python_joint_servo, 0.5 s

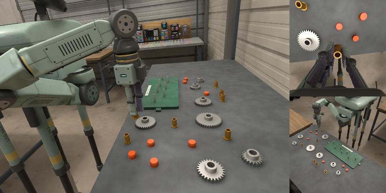R joints 101 112 -57 121 -54 104 -141, 503 -175 136, 0 -1 -100, -14 -99 1, 16. Torso joints 566. Base. Camera 639 -640 387, -19 89 -41, 98 16 -11
arm.servo_j([1.759, 1.952, -1.002, 2.110, -0.942, 1.819, -2.455])
arm.gripper.move(0.016)
torso.move(0.566)
base.move(0.000, 0.000, 0.000)

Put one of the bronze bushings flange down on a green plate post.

arm.servo_j([1.437, 1.957, -0.936, 2.204, -0.867, 1.797, -2.020])
arm.gripper.move(0.008)
